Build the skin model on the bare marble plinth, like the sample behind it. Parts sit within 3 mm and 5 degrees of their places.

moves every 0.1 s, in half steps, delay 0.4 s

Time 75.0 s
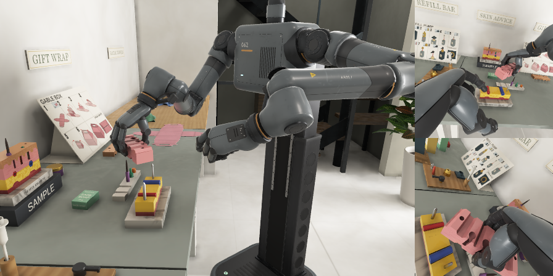C518 R445578456500600501413501451044t516515624i526575625m506575624r485575621e477558550 L502564420484570570597500523040t517492623i527416625m506457575r487460566e616518423

R512518490498524500500
R504514498
hold
hold
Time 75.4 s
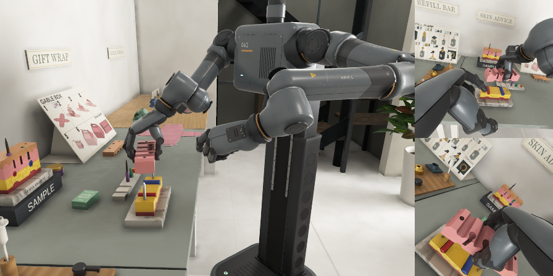C518 R454580446500600501400501492044t516515624i526575625m506575624r485575621e479551535 L502564420484570570597500523040t517492623i527416625m506457575r487460566e616518422

hold
R500508500
R498516502
R498518502
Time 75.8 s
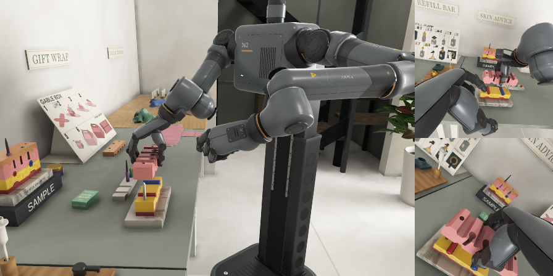C518 R455582445500600500400500499044t516515624i526575625m506575624r485575621e481551534 L502564420484570570597500523040t517492623i527416625m506457575r487460566e616517422

R498514500
R500512500
R502512502
R502508502
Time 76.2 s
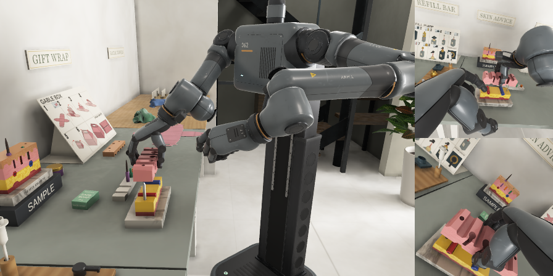C518 R454585445501600500400501499044t516515624i526575625m506575624r485575621e481552535 L502564420484570570597500523040t517492623i527416625m506457575r487460566e616517422

hold
hold
hold
R500514500
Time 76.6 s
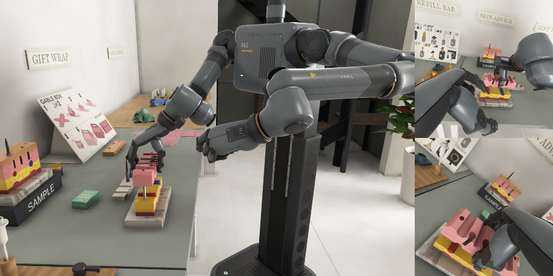C518 R454588445500600500400500499044t516515624i526575625m506576624r485576621e482552535 L502564420484570570597500523040t517492623i527416625m506457575r487460566e616517422

R500530500
R500536500
R500536500
R500528500
